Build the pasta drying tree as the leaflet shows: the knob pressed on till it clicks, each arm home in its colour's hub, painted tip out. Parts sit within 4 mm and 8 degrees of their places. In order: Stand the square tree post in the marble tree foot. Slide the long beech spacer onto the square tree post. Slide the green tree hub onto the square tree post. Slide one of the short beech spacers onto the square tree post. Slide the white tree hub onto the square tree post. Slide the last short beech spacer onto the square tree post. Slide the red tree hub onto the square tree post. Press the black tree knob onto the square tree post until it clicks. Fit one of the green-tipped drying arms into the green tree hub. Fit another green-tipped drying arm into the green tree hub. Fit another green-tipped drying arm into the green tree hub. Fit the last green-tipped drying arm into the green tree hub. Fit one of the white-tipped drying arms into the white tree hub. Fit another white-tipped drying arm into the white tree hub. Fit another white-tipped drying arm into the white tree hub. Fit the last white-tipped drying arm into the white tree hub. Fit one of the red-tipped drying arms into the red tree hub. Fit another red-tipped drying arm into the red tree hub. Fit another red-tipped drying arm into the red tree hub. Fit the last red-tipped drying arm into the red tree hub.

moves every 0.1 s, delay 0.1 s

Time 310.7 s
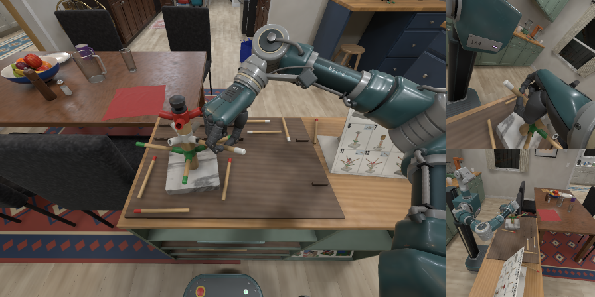C549 R498572312485595473427471439001t518535606i520557608m506545563r490543556l478541551e590548303 E500550

Rm500500501r500500501l500500501
Ri500496498r500499501
Rm500500502
hold
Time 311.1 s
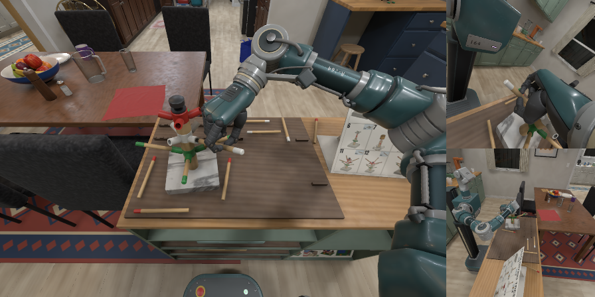C549 R498572312485595473427471439001t518535607i519557608m506545564r490543557l478541552e589548303 E500550

R498501499
hold
hold
hold
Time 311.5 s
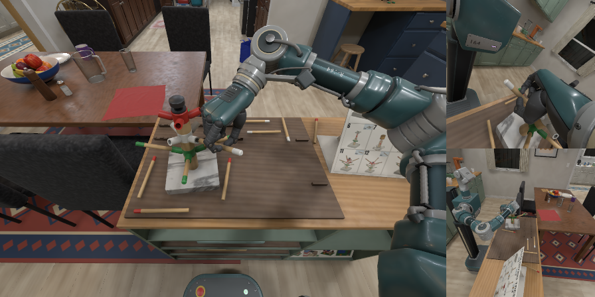C549 R497572312485595473427471439001t518535607i518557608m506545565r490542557l478541552e589548303 E500550

R499500500500498501500
R498500502499496501500
R496501503
R494502503
R494503502
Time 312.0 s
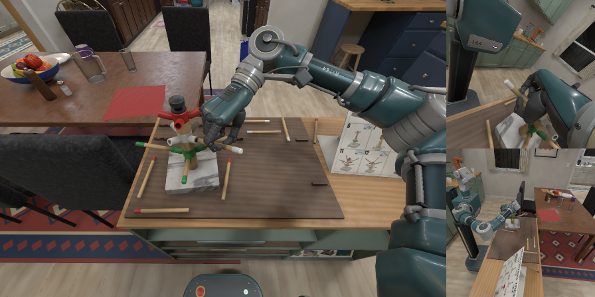C549 R497572313485595471429469437001t518535607i518557608m506545565r490542557l478541552e587549304 E500550

R495502503
R496501502
hold
hold
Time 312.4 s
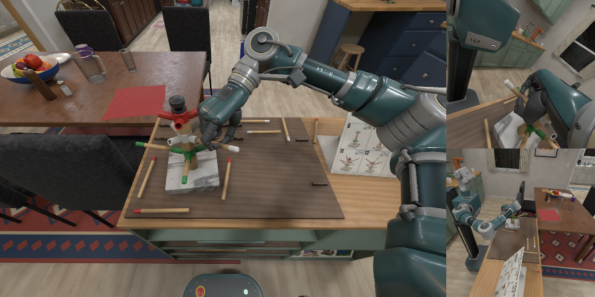C549 R495573315485595471429469437001t518535607i518557608m506545565r490542557l478541552e586549305 E500550

hold
hold
R496503502500499501500
R492506506
R490507508500498501500
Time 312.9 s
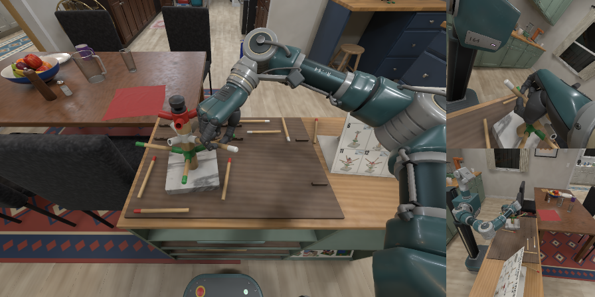C549 R494574316484594471430469436001t518535607i518557608m506545565r490542557l478541552e585550306 E500550

R491506508500498500500
R494503505
hold
hold
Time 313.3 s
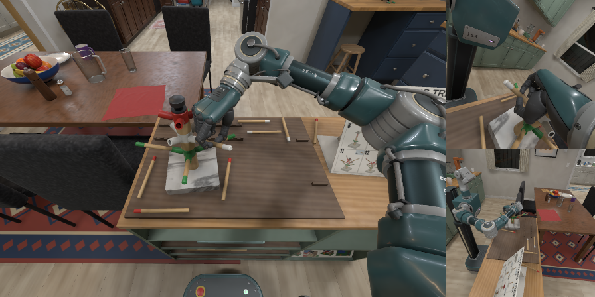C549 R492576319485594471431469435001t518535607i518557608m506545565r490542557l478541552e581551308 E500550

hold
hold
Rt500502499i501497498r500500501
Rt500501500i500499500r500500501
Rt500499500i500501500r500500499
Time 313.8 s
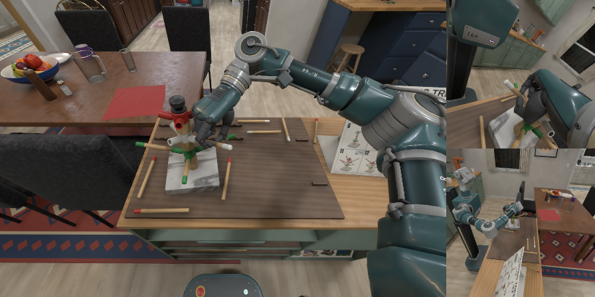C549 R492576319485594471431469435001t518535607i519557608m506545565r490542557l478541552e581551308 E500550

Rt500499500r500500499
Rt500498500i500502500
Rt500497501i499503500
Rt500494501i499507500m500500501r500500501l500499501
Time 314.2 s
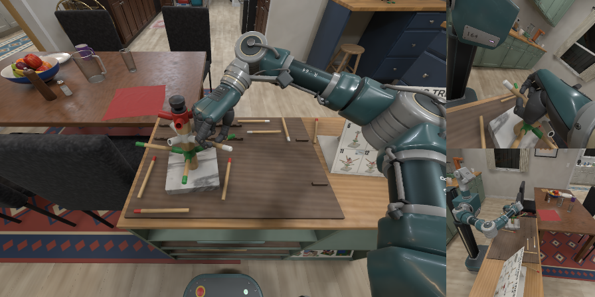C549 R492576319485594471431469435004t518533607i518559608m506545565r490542557l478541552e581551308 E500550

Rm500499505r500500503l500499504
Rt500497499m500500506r500499503
Rm500500506r500497504
R501498499m500500504r500498504l500500502
